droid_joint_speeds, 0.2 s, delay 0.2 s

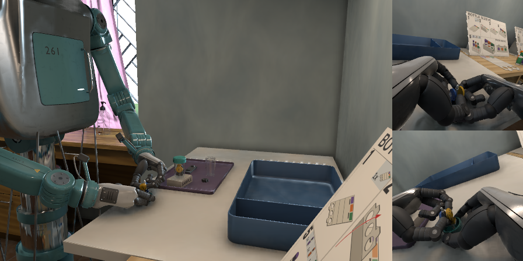R joints -6 9 -22 77 -65 18 137, 385 -33 11, 19 89 -41, 98 -20 2, 21, tips 16 20 125, 15 69 125, 7 44 67. L joints 13 20 -56 80 28 -1 52, 385 -37 32, 2 -82 -57, -98 9 -16, 7, tips 17 -31 107, 18 -62 108, 6 -44 65. Torso joints 400. Base. Camera 754 -732 326, -30 94 -17, 95 30 0

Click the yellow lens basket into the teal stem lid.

[0.00, 0.00, 0.00, 0.00, 0.00, 0.00, 0.00, 0.93, 0.000, 0.000, 0.000, 0.000, 0.000, 0.000, 0.000, 0.000, 0.000, 0.01, 0.00, -0.01, -0.01, 0.00, 0.01, 0.00, 0.96, 0.000, 0.000, 0.000, 0.000, 0.000, 0.000, 0.000, 0.000, 0.000, 0.000, 0.000, 0.000, 0.00]
